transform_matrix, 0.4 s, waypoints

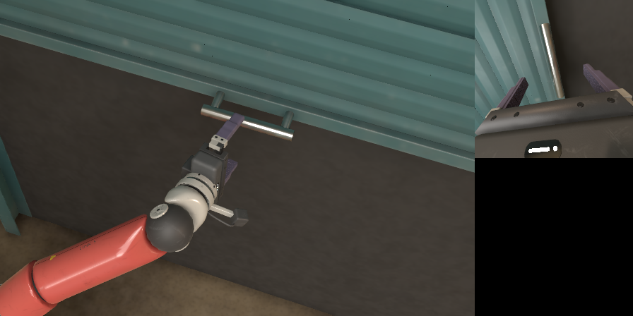R 626 72 1029, 81 57 -14, -10 -10 -99, 110. Camera 262 -526 1965, 31 49 -81, 89 -45 6
matrix: 0.580 -0.095 0.809 0.626 -0.814 -0.100 0.572 0.072 0.027 -0.990 -0.136 1.029; gripper: 0.110

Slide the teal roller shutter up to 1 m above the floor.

matrix: 0.581 -0.099 0.808 0.597 -0.813 -0.103 0.572 0.049 0.027 -0.990 -0.140 1.035
